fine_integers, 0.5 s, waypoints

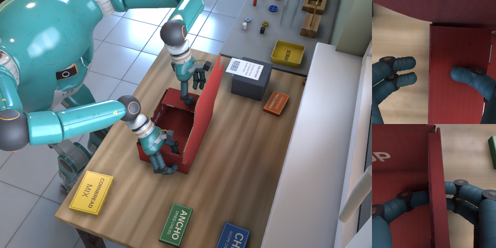R 645 -119 17, 62 4 -78, 20 -97 11, 4, tips 0 -13 128, 12 9 131, -12 8 130. L 576 105 88, 30 6 -95, 20 -98 0, 43, tips 0 30 128, 12 -30 131, -12 -30 131. Base. Camera 1011 -631 1000, -34 53 -78, 84 54 0
64542,-11949,1727,29095,3498,10174,420,0,-1252,12762,1152,929,13090,-1151,827,13048,57632,10460,8823,-30621,-3069,-4804,4260,0,2991,12848,1151,-3002,13058,-1152,-2956,13056,0,0,0

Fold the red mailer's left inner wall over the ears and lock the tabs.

64758,-12094,237,28913,3545,10568,0,0,331,11716,1151,-818,12045,-1152,-861,12007,59410,9662,4409,-29386,-2920,-8887,4478,0,3238,13011,1152,-3018,13057,-1152,-2958,13055,2,-5,0
